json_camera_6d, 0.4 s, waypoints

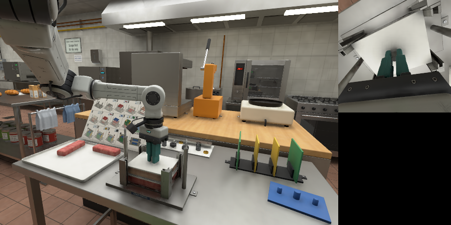R -57 165 629, -3 98 22, -81 -15 56, 13. Base. Camera 400, 3 -97 -22
{"arm": {"position": [-0.057, 0.165, 0.629], "rotation": [-0.582, 0.163, -0.796, -0.813, -0.149, 0.564], "gripper": 0.013}, "base": [0.000, 0.000, 0.000]}

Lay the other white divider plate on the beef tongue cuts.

{"arm": {"position": [-0.057, 0.165, 0.629], "rotation": [-0.582, 0.163, -0.797, -0.813, -0.149, 0.563], "gripper": 0.028}, "base": [0.000, 0.000, 0.000]}
